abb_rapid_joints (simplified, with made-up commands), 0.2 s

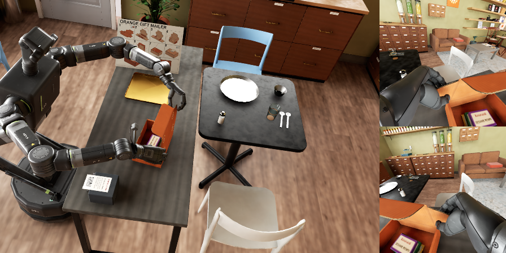R joints 109 40 -97 70 104 -34 44, 724 -151 181, 12 67 -74, 99 -9 8, 16, tips 15 29 124, 21 61 126, 4 60 126, -13 63 121, -27 65 109. L joints 106 36 -92 62 111 -38 32, 736 141 183, 7 -67 -74, -100 -1 -8, 22, tips 15 -28 124, 21 -65 125, 4 -65 125, -12 -66 121, -28 -66 109. Torso joints 173. Base. Camera 887 -1056 1385, -3 67 -74, 97 19 13
T_ROB_R: MoveAbsJ [108.9,39.7,-96.7,70.0,103.9,-34.1,44.2], v10, fine, tool0;
T_ROB_R: g_MoveTo 16.4;
T_ROB_R: Set_thumb [15.4,28.9,124.3];
T_ROB_R: Set_index [20.5,60.6,125.8];
T_ROB_R: Set_middle [3.7,60.1,125.8];
T_ROB_R: Set_ring [-12.6,63.4,121.4];
T_ROB_R: Set_little [-27.5,65.5,109.3];
T_ROB_L: MoveAbsJ [106.1,35.7,-92.0,62.1,110.9,-38.0,32.0], v10, fine, tool0;
T_ROB_L: g_MoveTo 21.9;
T_ROB_L: Set_thumb [15.4,-27.8,124.3];
T_ROB_L: Set_index [20.8,-64.6,125.2];
T_ROB_L: Set_middle [3.9,-64.8,124.9];
T_ROB_L: Set_ring [-12.4,-65.7,121.3];
T_ROB_L: Set_little [-27.6,-65.7,109.4];
Set_torso [172.6];
Set_base [0.0,0.0,0.0];

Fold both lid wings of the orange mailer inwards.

T_ROB_R: MoveAbsJ [108.8,39.5,-96.9,70.2,103.5,-33.7,44.8], v20, fine, tool0;
T_ROB_R: g_MoveTo 7.6;
T_ROB_R: Set_thumb [14.6,32.1,124.3];
T_ROB_R: Set_index [20.5,54.5,125.8];
T_ROB_R: Set_middle [3.7,54.1,125.8];
T_ROB_R: Set_ring [-12.6,58.4,121.4];
T_ROB_R: Set_little [-27.5,60.5,109.3];
T_ROB_L: MoveAbsJ [105.9,35.5,-92.0,61.9,110.7,-37.6,32.2], v30, fine, tool0;
T_ROB_L: g_MoveTo 14.9;
T_ROB_L: Set_thumb [15.4,-31.8,124.3];
T_ROB_L: Set_index [20.8,-60.6,125.2];
T_ROB_L: Set_middle [3.9,-60.8,124.9];
T_ROB_L: Set_ring [-12.4,-61.7,121.3];
T_ROB_L: Set_little [-27.6,-59.7,109.4];
Set_base [0.1,0.0,0.0];
